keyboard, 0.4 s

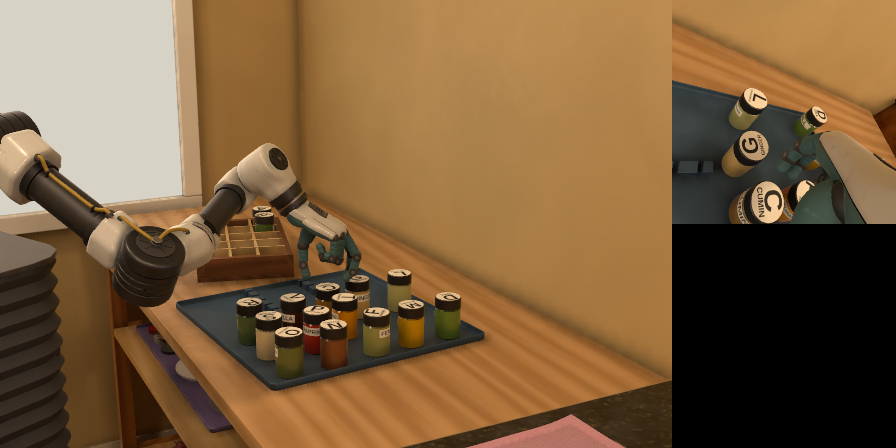R -23 531 1617, 0 100 0, 100 0 -7, 58, tips 15 10 125, 24 83 126, 7 83 126, -10 40 66, -21 39 59. Base. Camera 637, 0 26 96, 100 1 0

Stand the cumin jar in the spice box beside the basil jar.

> d1 f26 x32 thumb 0 6 0 index 0 -7 0 middle 0 -7 0
